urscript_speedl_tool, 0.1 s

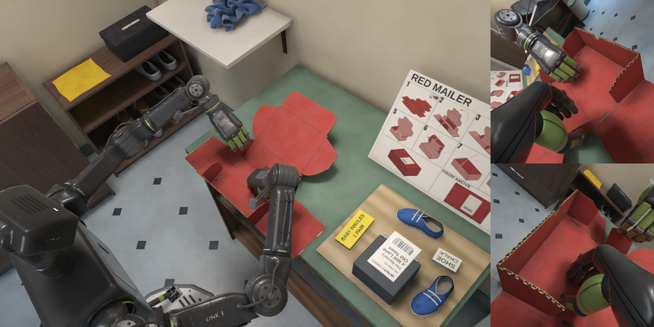R -119 1007 623, 1 100 1, -69 0 72, 26, tips 15 26 125, 21 68 126, 4 68 125, -12 68 121, -28 71 110. L -198 938 790, 16 98 10, -54 0 84, 26, tips 15 -27 124, 21 -68 125, 4 -68 125, -12 -69 122, -27 -71 109. Base. Camera 1025, -14 79 60, 99 17 0

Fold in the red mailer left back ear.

speedl(in_tool([0.001, 0.004, -0.001, 0.00, 0.00, 0.00]), a=5) # right
rq_move(176) # right
set_thumb([0.000, 0.000, 0.000]) # right
set_index([0.000, 0.000, 0.000]) # right
set_middle([0.000, 0.000, 0.000]) # right
set_ring([0.000, 0.000, 0.000]) # right
set_little([0.000, 0.000, 0.000]) # right
speedl(in_tool([0.017, 0.001, 0.076, 0.00, -0.01, 0.03]), a=5) # left
rq_move(185) # left
set_thumb([0.000, 0.019, 0.000]) # left
set_index([0.000, 0.000, 0.000]) # left
set_middle([0.000, 0.000, 0.000]) # left
set_ring([0.000, 0.000, 0.000]) # left
set_little([0.000, 0.000, 0.000]) # left
set_base([0.000, 0.000, 0.00])
